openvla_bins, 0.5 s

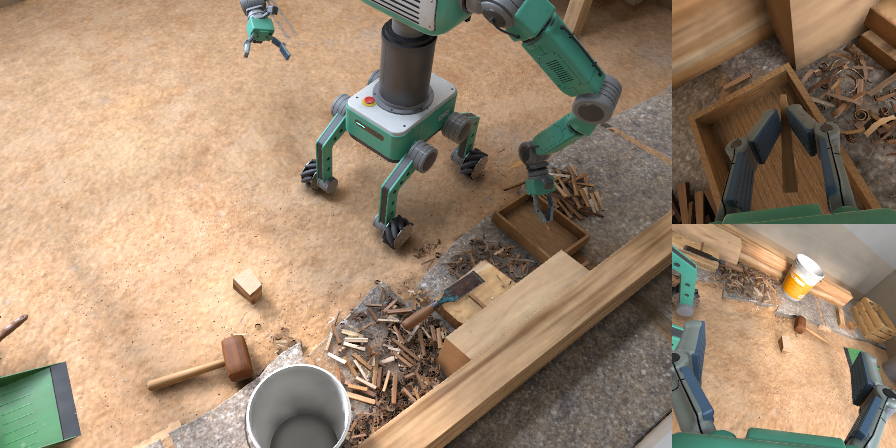R -209 -514 1795, 26 91 -33, -87 8 -48, 116. L 668 -17 1853, 21 97 10, -96 22 -18, 8. Base. Camera 1613, -1 -62 -78

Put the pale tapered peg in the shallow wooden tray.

128 128 128 128 128 128 255 143 156 186 129 100 91 15 128 128 128
